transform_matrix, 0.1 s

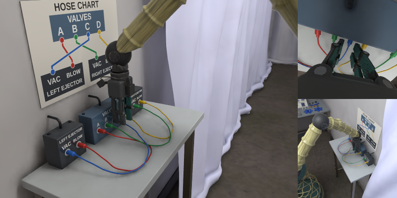R 758 -181 967, 0 1 -100, -5 -100 -1, 30. Camera 305 540 1384, 40 -83 -38, -91 -42 -2
matrix: 0.999 -0.053 0.001 0.758 -0.053 -0.999 0.008 -0.181 0.000 -0.008 -1.000 0.967; gripper: 0.030

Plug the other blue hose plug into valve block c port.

matrix: 0.999 -0.052 0.001 0.734 -0.052 -0.999 0.009 -0.180 0.000 -0.009 -1.000 0.993
